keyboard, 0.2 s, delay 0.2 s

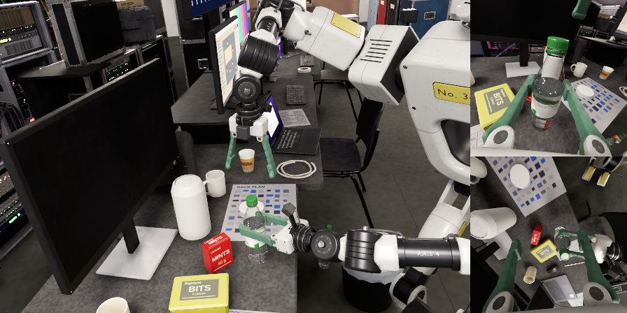R -1 496 897, -3 100 5, 89 5 -46, 124. L -9 633 816, -73 17 66, 67 0 74, 58. Camera 833, -4 45 89, 100 9 0

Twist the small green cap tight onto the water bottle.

R> d2 f9 w41 i2 q8 j1 L> f16 w1 x10
